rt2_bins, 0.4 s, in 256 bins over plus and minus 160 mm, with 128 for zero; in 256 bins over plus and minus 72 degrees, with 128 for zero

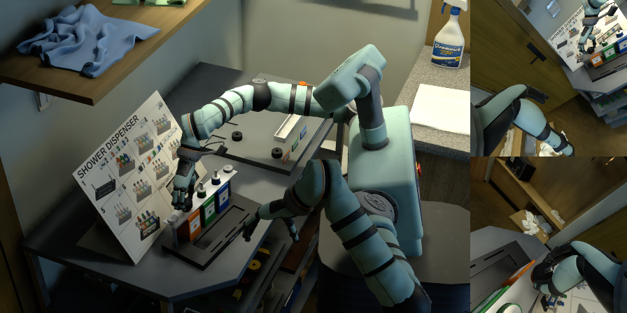R 557 101 134, 0 0 -100, 30 95 0, 30, tips 13 18 104, 20 61 105, 5 60 105. L 302 383 315, 0 0 -100, -100 0 0, 81, tips 13 10 103, 18 -89 104, 3 -90 105. Base. Camera 203 1410 1329, 13 -78 -61, -99 -15 -2

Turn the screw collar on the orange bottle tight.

0 128 127 128 128 128 60 218 129 136 126 128 123 126 128 123 126 128 128 128 128 128 128 0 128 128 128 128 128 128 128 128 128 128 128 128
